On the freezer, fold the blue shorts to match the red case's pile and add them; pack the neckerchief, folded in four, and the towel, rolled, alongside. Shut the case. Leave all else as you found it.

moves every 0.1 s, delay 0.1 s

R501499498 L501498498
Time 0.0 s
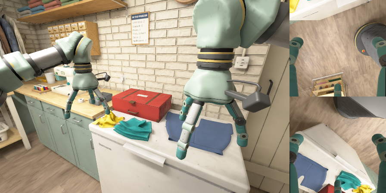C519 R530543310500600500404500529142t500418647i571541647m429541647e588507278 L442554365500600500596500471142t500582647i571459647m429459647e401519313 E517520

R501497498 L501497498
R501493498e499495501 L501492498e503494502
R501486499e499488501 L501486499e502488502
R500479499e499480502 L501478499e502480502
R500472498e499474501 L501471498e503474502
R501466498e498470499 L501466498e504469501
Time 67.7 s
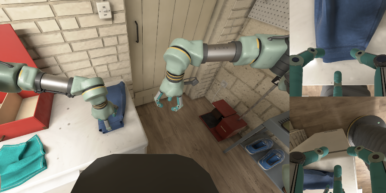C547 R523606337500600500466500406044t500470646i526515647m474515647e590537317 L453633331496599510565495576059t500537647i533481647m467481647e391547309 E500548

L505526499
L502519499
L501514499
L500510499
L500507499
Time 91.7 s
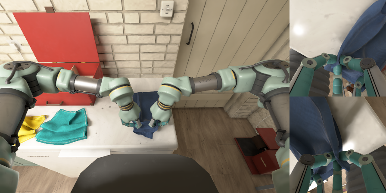C547 R511632327484599500526504403003t500490644i509504644m493503643e587556319 L485632326515599500525496597003t500510644i510496644m493495643e409557319 E500548

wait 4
L499499499
R499499499
hold
hold
R500499499
hold
hold
R499502498 L500501498
R498505498 L500504497
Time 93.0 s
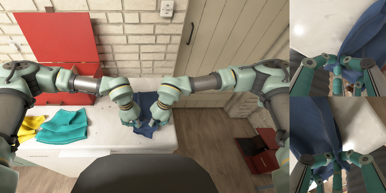C547 R510632327484599500526504403003t500490644i509504644m493503643e587556319 L485632326515599500525496597003t500510644i510496644m493495643e408557319 E500548

R497509497 L500508496
R496512496 L500511495
R495514495 L500513494
R494516495 L500515493i474514480
R494516495 L500515493
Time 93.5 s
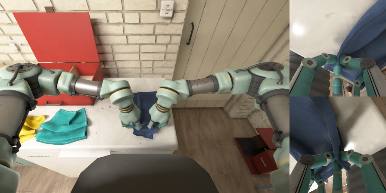C547 R509636326484599500526504403003t500490644i509504644m493503643e586559320 L485636325515599500525496597003t500510644i510496644m493495643e409560319 E500548

R494515495 L500514494
R495513495 L500511495
R496509496i475486480m524487481 L501508496
R498505497t500510493i484492488m515492489 L501504497
R501502498t500492500i503502499m495504500
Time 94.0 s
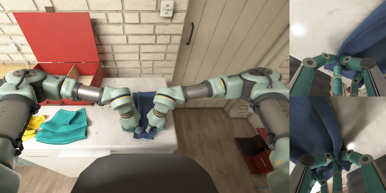C547 R507642324484599500526504403003t500490644i509504644m493503643e583563320 L485642323515599500525496597003t500510644i510496644m493495643e409564318 E500548

R502499499t500480503i517511503m481512504 L500500498
R503498499t500478503i520513503m478514504
R502497499t500484503m481512504
R502496499t500494501i508505501m492505501
R502496499
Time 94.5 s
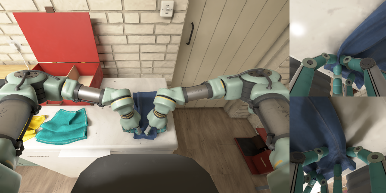C547 R508643324484599500526504403045t500469646i526515646m474515646e584564320 L485642323515599500525496597003t500510644i510496644m493495643e409565318 E500548

R502495499
R502495499
R502494499i499500500
R503494499
R503493498
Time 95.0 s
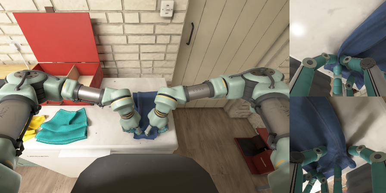C547 R508642324484599500526504403049t500467647i528516646m472516647e585563319 L485642323515599500525496597003t500510644i510496644m493495643e409565318 E500548

R503493499
R502492499
R503488499
R504485499
R503487499
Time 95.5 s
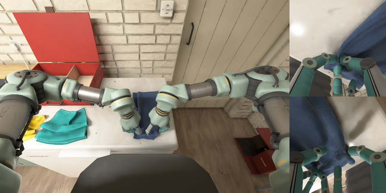C547 R509639324484599500526504403049t500467647i527516646m472516647e586561319 L485642323515599500525496597003t500510644i510496644m493495643e409565318 E500548

R502492498
hold
hold
hold
R500501499501498502500i501500500 L499499499500501498500
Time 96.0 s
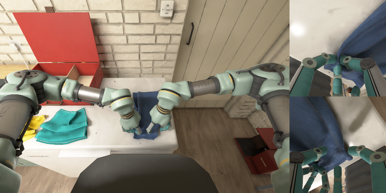C547 R510636324484599500526504403049t500467647i527516646m472516647e587559319 L485642323515599500525496597003t500510644i510496644m493495643e409565318 E500548

R500504499501496504500t500499500i502500500m499501500 L499498499501502495500
R501508498502493507500 L498498499501503492500
R501511498502491509500 L497498498501504490500
R501513498502492509500 L497498498501505489500
R501513499501494506500 L497497499502505489500
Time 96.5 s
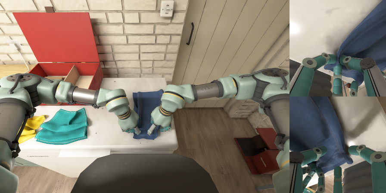C547 R510639324477597500533508406051t500467647i529516646m471517647e591562317 L485642323524597500528493596003t500510644i510496644m493495643e405566316 E500548

R500511499501496503500 L497498499502504490500
R499509499 L498498499501503492500
R495505498 L498498498500502494500
R491502498 L500498498500501497500
R487501499500500498500
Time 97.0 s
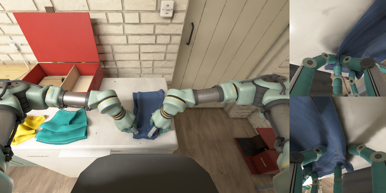C547 R510643324473596500537510408051t500467647i529516646m471517647e593566315 L484642323535594500532488594003t500510644i509496644m493496643e397569311 E500548

R486502499500501494500i500501501
R487503499500500490500 L500499499
R490504499500500488500
R493504499500500491500
hold
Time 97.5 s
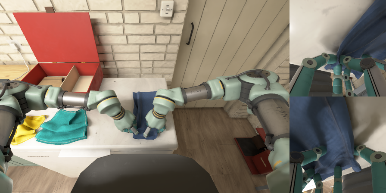C547 R505644324483599500537506407051t500467647i529516646m471517647e583565320 L484642323536593500531488594003t500510644i509496644m493496643e396570311 E500548

Rt500503499i497499500m503498499
Rt500507498i492496498m508494497
R500502498500500500500t500511497i486492496m513491496
Rt500510497i487493496m513492496
Rt500506499i493496498m507496498
